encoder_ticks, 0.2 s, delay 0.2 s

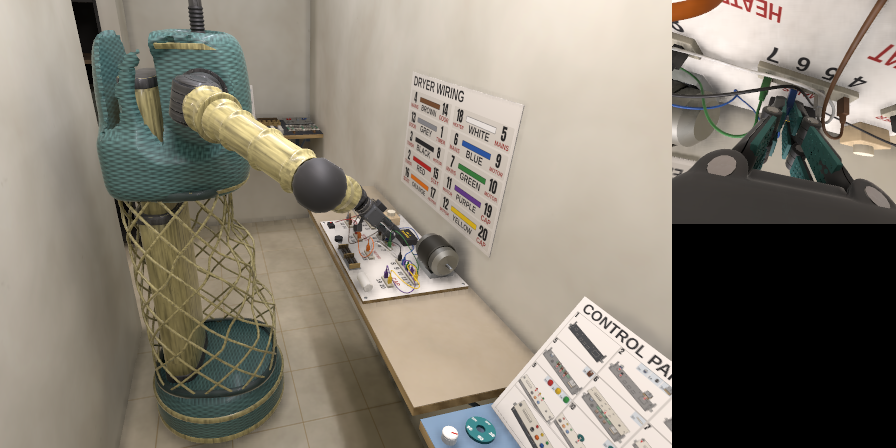R joints 76 53 68 125 13 60 -89, 679 -165 912, 70 12 -70, -18 98 -1, 7. Torso joints 810. Base. Camera 347 -1450 1589, 9 89 -45, 100 -9 3
2918,2654,2820,3467,2197,2731,1033,7,810,0,0,2048

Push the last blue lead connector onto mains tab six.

2919,2660,2816,3480,2195,2737,1036,6,810,0,0,2048
